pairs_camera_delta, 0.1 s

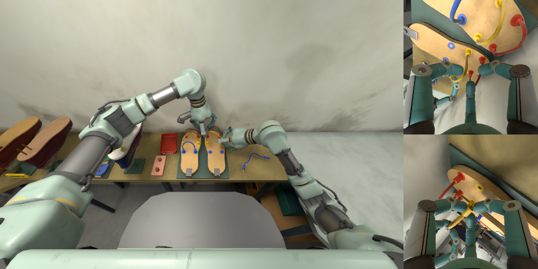R 97 30 648, -59 13 80, -27 90 -35, 13, tips 0 -16 132, 11 7 132, -13 7 131. L 16 -20 627, 19 67 72, -85 -25 46, 30, tips 0 23 133, 20 -11 133, -20 -12 132. Base. Head 0 49. Camera 581, 0 -66 -75

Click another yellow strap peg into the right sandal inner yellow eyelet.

R: position x=+11 y=+2 z=-2 rotation rx=+0.5 ry=+3.9 rz=-1.2 grip=-13 thumb thumb_x=+0 thumb_y=+6 thumb_z=-3 index index_x=-1 index_y=-5 index_z=-2 middle middle_x=+1 middle_y=-3 middle_z=-1 | L: position x=+0 y=+0 z=+0 grip=-1 thumb thumb_x=+0 thumb_y=+0 thumb_z=+0 index index_x=+1 index_y=-1 index_z=+0 middle middle_x=+0 middle_y=+0 middle_z=+0 | base forward=+0 left=+0 turn_left=+0.0
